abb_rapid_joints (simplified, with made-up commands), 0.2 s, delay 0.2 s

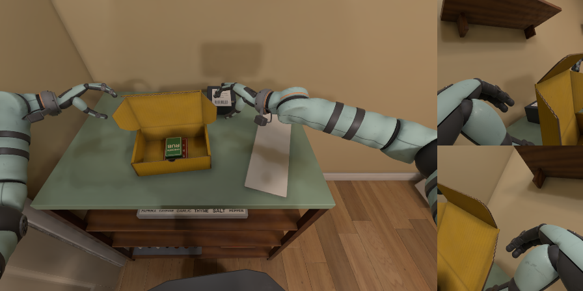R joints 60 59 -57 102 56 -16 52, 577 -84 188, 27 62 -73, 75 34 56, 56, tips 13 5 105, 18 73 106, 3 74 105. L joints 48 33 9 59 124 -92 -8, 616 251 187, 3 -76 -65, -73 43 -54, 56, tips 13 -5 105, 18 -74 106, 3 -74 105. Torso joints 278. Base. Camera 122 -10 542, 65 -9 -76, -12 -99 1
T_ROB_R: MoveAbsJ [60.0,59.3,-57.5,101.9,56.3,-15.7,52.2], v10, fine, tool0;
T_ROB_R: g_MoveTo 56.0;
T_ROB_R: Set_thumb [12.9,4.9,104.9];
T_ROB_R: Set_index [17.5,73.4,105.6];
T_ROB_R: Set_middle [3.4,73.6,105.3];
T_ROB_L: MoveAbsJ [48.0,33.5,8.9,59.2,123.6,-91.5,-7.7], v10, fine, tool0;
T_ROB_L: g_MoveTo 55.9;
T_ROB_L: Set_thumb [12.8,-5.3,104.6];
T_ROB_L: Set_index [17.7,-73.6,105.7];
T_ROB_L: Set_middle [3.1,-74.1,105.3];
Set_torso [277.7];
Set_base [0.0,0.0,0.0];

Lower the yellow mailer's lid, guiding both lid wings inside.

T_ROB_R: MoveAbsJ [93.4,58.7,-107.0,86.8,56.5,25.4,57.6], v1000, fine, tool0;
T_ROB_R: g_MoveTo 55.9;
T_ROB_R: Set_thumb [12.8,4.9,105.1];
T_ROB_R: Set_index [17.5,73.6,105.6];
T_ROB_R: Set_middle [3.4,73.8,105.3];
T_ROB_L: MoveAbsJ [48.0,33.3,8.7,59.8,123.2,-91.2,-7.4], v20, fine, tool0;
T_ROB_L: g_MoveTo 56.0;
T_ROB_L: Set_thumb [12.9,-5.2,104.6];
T_ROB_L: Set_index [17.7,-73.6,105.6];
T_ROB_L: Set_middle [3.1,-73.6,105.0];
Set_base [0.1,0.1,0.0];
